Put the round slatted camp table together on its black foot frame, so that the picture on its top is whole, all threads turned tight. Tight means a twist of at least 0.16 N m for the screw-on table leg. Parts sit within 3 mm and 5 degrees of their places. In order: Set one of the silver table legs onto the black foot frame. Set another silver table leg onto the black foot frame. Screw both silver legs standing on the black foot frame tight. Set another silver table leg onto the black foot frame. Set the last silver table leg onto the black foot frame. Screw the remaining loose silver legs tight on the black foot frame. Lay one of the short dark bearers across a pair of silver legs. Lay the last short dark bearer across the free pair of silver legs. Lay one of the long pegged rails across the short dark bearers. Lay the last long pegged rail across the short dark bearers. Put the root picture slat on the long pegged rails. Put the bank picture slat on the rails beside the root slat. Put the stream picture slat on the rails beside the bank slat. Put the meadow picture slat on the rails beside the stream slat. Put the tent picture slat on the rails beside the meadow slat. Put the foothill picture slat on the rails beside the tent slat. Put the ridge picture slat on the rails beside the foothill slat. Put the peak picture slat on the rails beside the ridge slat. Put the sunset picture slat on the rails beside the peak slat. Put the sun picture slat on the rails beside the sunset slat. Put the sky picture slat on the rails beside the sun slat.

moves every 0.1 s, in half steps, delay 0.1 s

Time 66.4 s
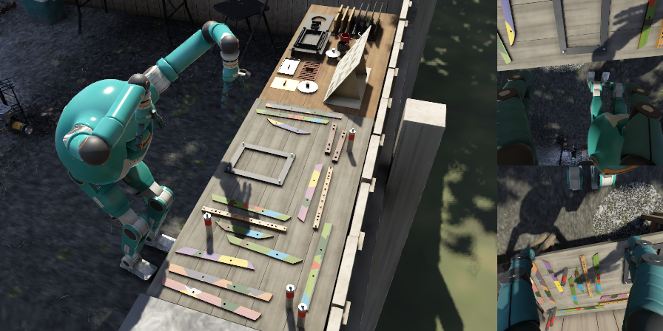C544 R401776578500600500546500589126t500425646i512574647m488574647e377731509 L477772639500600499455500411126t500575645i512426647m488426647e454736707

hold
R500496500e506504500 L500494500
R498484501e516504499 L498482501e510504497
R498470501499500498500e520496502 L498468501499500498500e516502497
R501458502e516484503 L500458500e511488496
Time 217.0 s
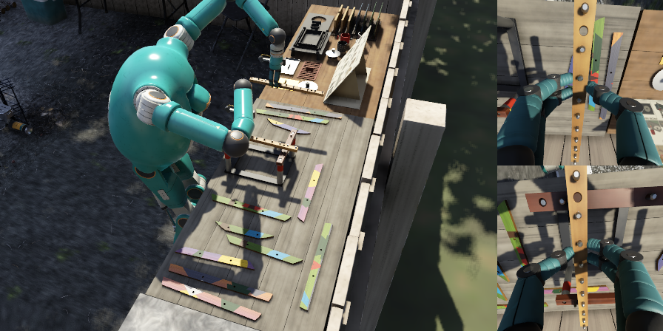C544 R488809617501600500535499594013t500485644i512515646m488515646e483757545 L524797701499600500532501595013t500515645i512485646m488485646e474705744

R492508475502500496500
R495504484 Lt500471484
hold
hold
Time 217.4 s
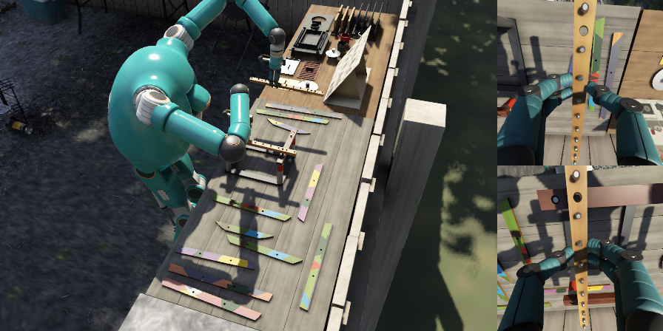C544 R487810613503600501535498594013t500485644i512515646m488515646e480757539 L524797701500600500532501595013t500515645i512485646m488485646e474705744

hold
R502502500
R502504502498500500500
R502508502
R502508500
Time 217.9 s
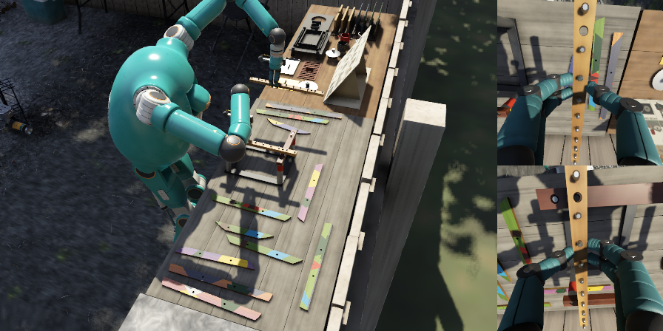C544 R487811613503600500535499594013t500485644i512515646m488515646e480758539 L524797701500600500532500595013t500515645i512485646m488485646e474705744

R500508500
R500508500
R500510500
R500510500500498498500
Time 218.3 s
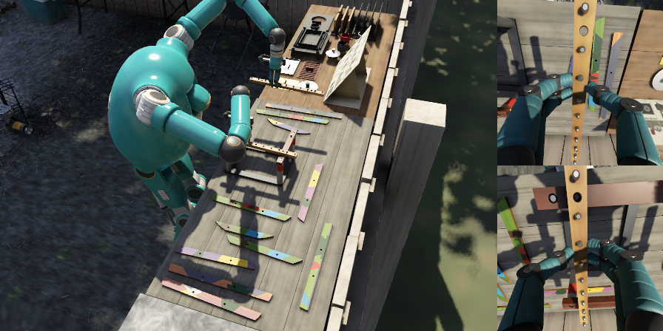C544 R487813613503600500535499594013t500485644i512515646m488515646e480759539 L524797701500600500532500595013t500515645i512485646m488485646e474705744

R500508500
R500508500
R500508500
hold
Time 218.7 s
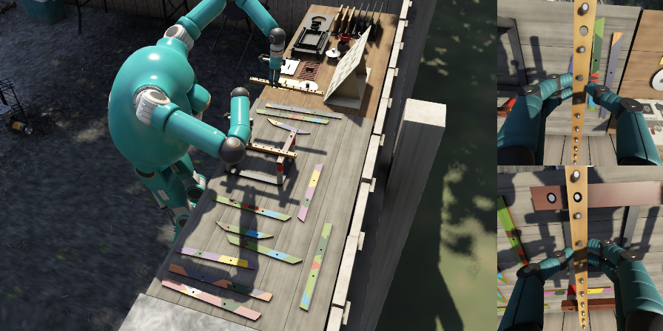C544 R487814613504600500534498594013t500485644i512515646m488515646e479760539 L524797701500600500532500595013t500515645i512485646m488485646e474705744

R500500500
hold
hold
hold
hold
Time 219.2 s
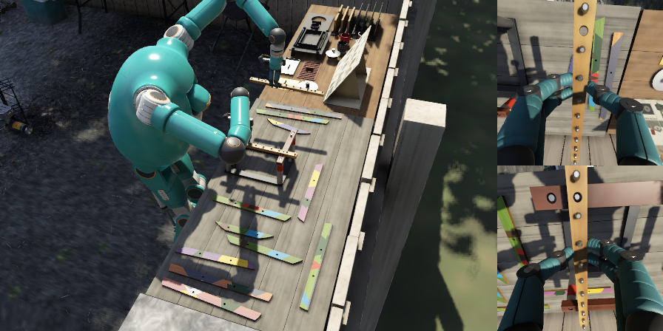C544 R487814613504600500534498594013t500485644i512515646m488515646e479760539 L524797701499600500532501595013t500515645i512485646m488485646e474705744

hold
R500500500t500527486i500478490m500475488
Rt500513495i500489496m500488495
Rt500499500i500500501m500501500
Rt500498500i500502500m500502500
R500500500t500498500i500503500m500503500
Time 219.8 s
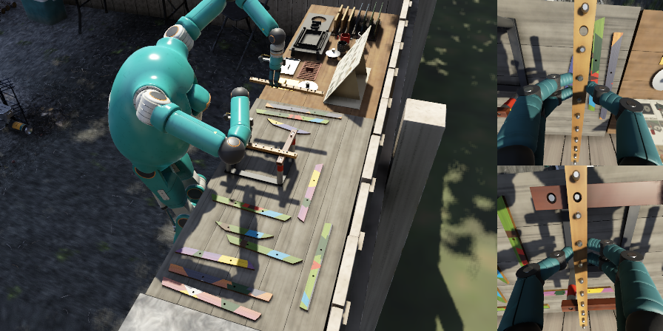C544 R487814613504600500534498594017t500483645i512516647m488516647e479760539 L524797701500600500532501595013t500515645i512485646m488485646e474705744

Rt500498500i500503500m500503500
Ri500502500
R500494500t500497500i500503500m500504500 L500498498500502500500
R500472500t500492500i500508500m500508500 L501500484500512500500
R500448496t500492500 L499502466500526500500
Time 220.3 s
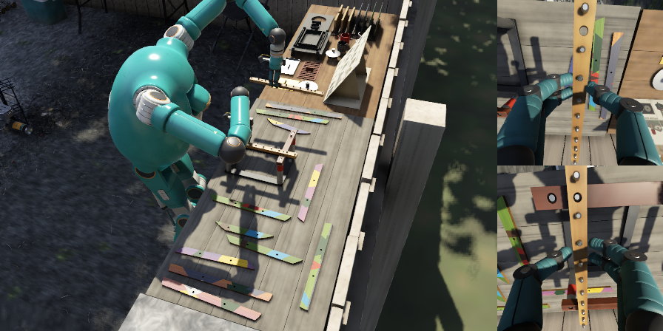C544 R487813613504600500534498594024t500479645i512520646m488521647e479759539 L524797700499600500533500594013t500515645i512485646m488485646e474705744

R502440474 L499504456500548500500
R504444446500500502500 L500504454500566500500
R503470413m500501500 L500502452500576498500t500471485i500525487m500527487
R505500391500500502500i500501500 L500502450500580498500
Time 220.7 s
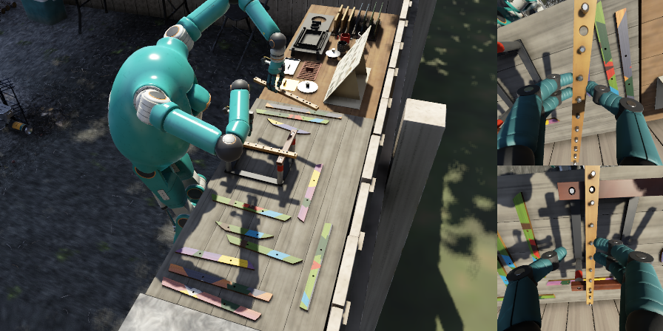C544 R488801605503600501534498594038t500472645i512527647m488527647e478752534 L524798691499600500568500573013t500515645i512485646m488485646e478706740

R505526385500498502500 L498502448500580500500e524504468
R505542387 L500502450498582500500e522504468
R505552391500498502500 L500502450498582500500
R506558395 L500504450500580500500
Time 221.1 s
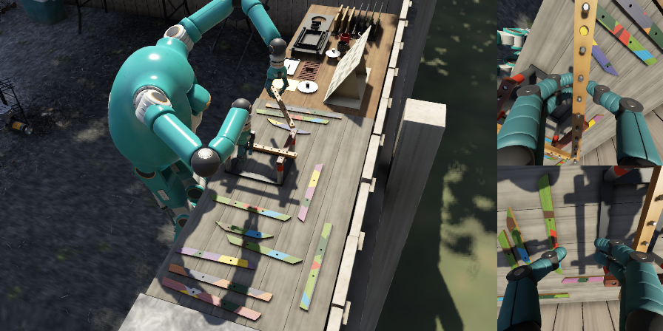C544 R489807580502600501533499594038t500472645i512527647m488527647e460749514 L524798679500600500598500519013t500516645i512485646m488485646e483708733

R504562397 L500506450500580500500
R506562397498498500500 L500502450498582498500
R504562395 L498502450498582500500
R504562395 L498504450498582500500e519510466
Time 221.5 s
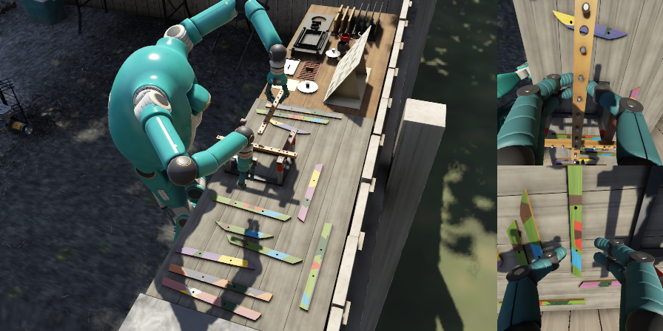C544 R490821557501600500531500595038t500472645i512527647m488527647e443748503 L524799668501600500591499459013t500516645i512485646m488485646e488711727

R506560395500498500500 L500504450498582500500
R504562397500498502500 L500502450498582500500
R505562407 L500502450498580498500
R504564419 L500506450500580498500
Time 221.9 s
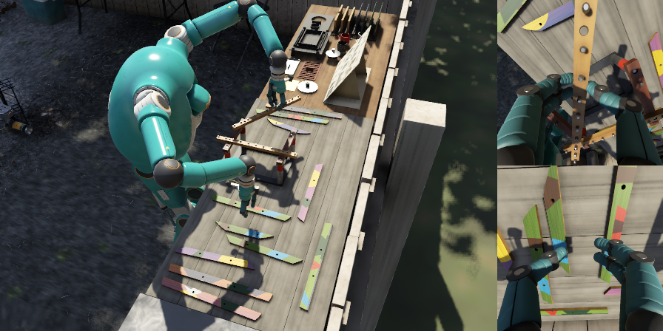C544 R490835534499600501531500595038t500472645i512527647m488527647e433747499 L524800657500600499550499413013t500516645i512485646m488485646e492714720

R502558450e500516502 L500506450500582500500
R500548478 L500508450498580500500
R502526494 L500510452498576500500
R498510500 L498518454500566500500e513520459
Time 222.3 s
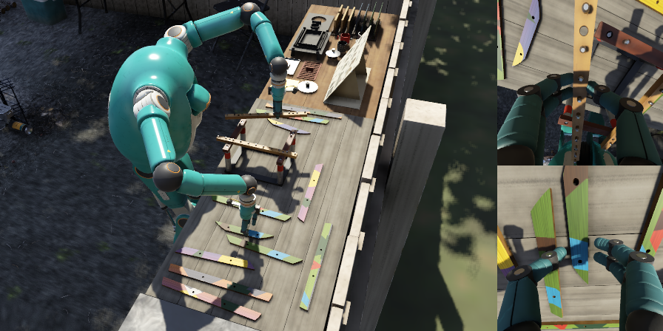C544 R491846524499600501531500595038t500472645i512527647m488527647e432750499 L524801646500600499491499400013t500516645i512485646m488485646e495718712

R500500500 L499526464500538500500e511518463
L500532476e508520473
L499524488500502500500
hold
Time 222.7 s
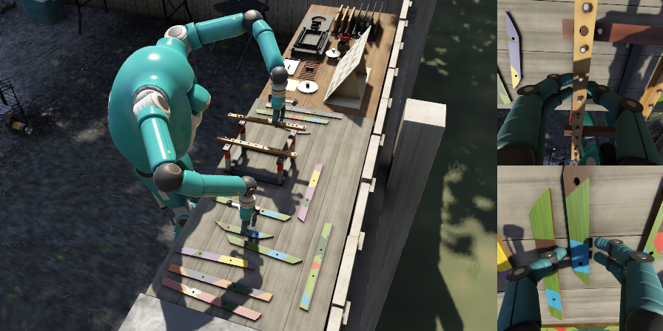C544 R491847524500600500531500595038t500472645i512527647m488527647e432751499 L524807639500600499467499406013t500516645i512485646m488485646e498723704

hold
hold
R496510502494500500500 L499502490500500502500
R492520503490500503500 L496506480502500502500
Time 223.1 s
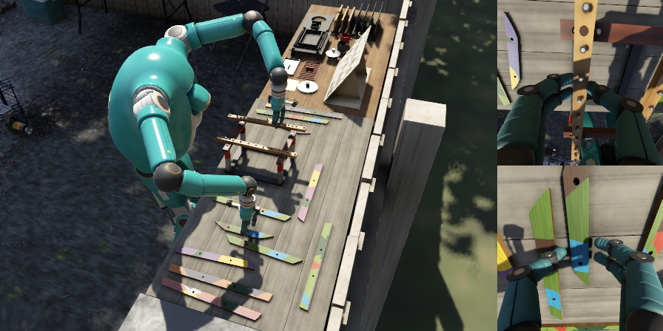C544 R491847524500600500531501595038t500472645i512527647m488527647e432751499 L524808638500600499467499406013t500516645i512485646m488485646e498723703

R494524502 L494508478502500504500
R498520500498500500500 L494504480502500502500
R498512500 L495502488
hold
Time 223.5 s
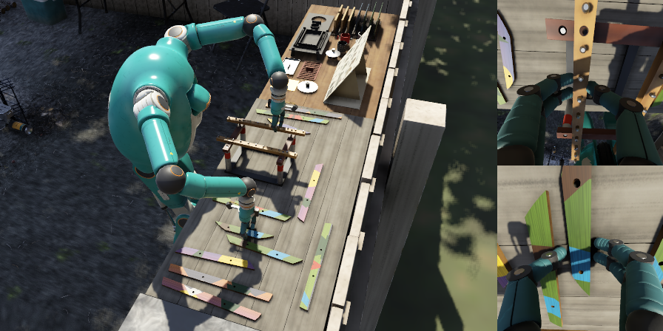C544 R490851525499600496531504595038t500472645i512527646m488527647e433754500 L523809634498600500467500406013t500516645i512485646m488485646e499725699

Rm500501500
hold
Rt500503500i500497500m500496500 L500500500502500502500
Rt500504500i500496500 L500504500
Rt500504500m500496500 L502508498502502500500
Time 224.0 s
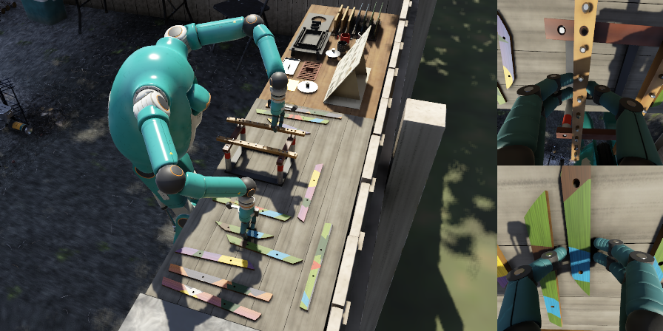C544 R490851525499600496531504595037t500472645i512527646m488526646e433754500 L523809634498600501467500406013t500516645i512485646m488485646e499725698

Rt500504500i500496500m500496500 L502508498
Rt500504500i500496500m500496500 L500508500
Rt500504500i500496500m500496500 L500508500
Rt500499500i500496500m500499500 L500510500
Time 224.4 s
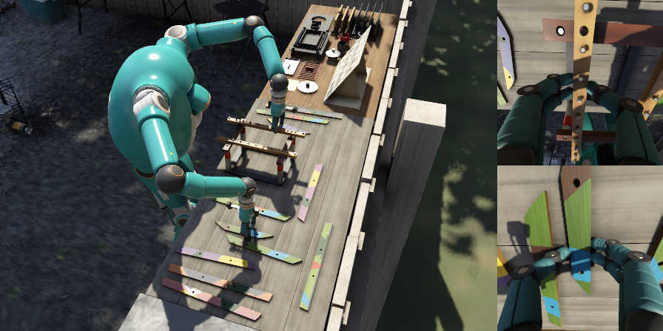C544 R490851525499600496531504595028t500477645i512523646m488523646e433754500 L523811634498600502466501406013t500516645i512485646m488485646e499726697

Rt500506498i500496499m500496499 L500510500
Rt500519493i500487496m500486496 L500508500
Rt500530485i500478491m500477491 L500508500
Rt500531484i500476490m500475490 L500508500
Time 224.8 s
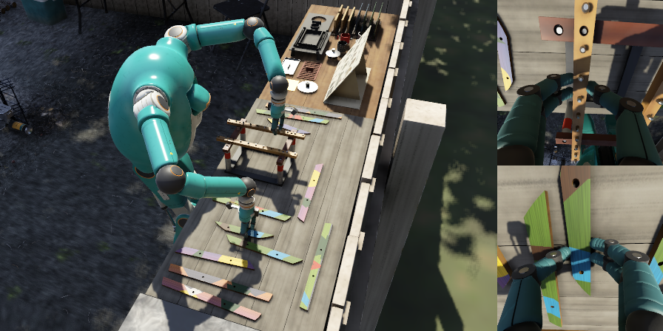C544 R490851525499600496531504595025t500479645i512521646m488521646e433754500 L523813634498600502466501406013t500516645i512485646m488485646e499727697

Ri500475489m500474489
R500502498t500526486i500478491m500478491 L500498500
hold
R500504500i500479492
